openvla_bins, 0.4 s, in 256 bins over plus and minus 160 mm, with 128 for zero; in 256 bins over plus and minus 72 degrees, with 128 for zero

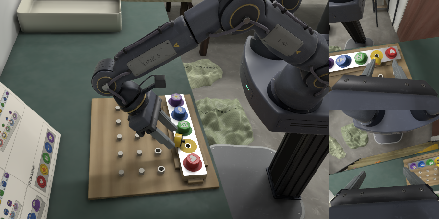R 167 -369 978, -7 74 67, -2 67 -74, 110. L 16 67 797, 64 63 45, -13 66 -74, 49. Base. Camera 679, 7 -74 -67

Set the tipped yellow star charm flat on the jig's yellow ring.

128 128 128 128 128 128 255 118 118 151 124 144 119 115 128 128 128
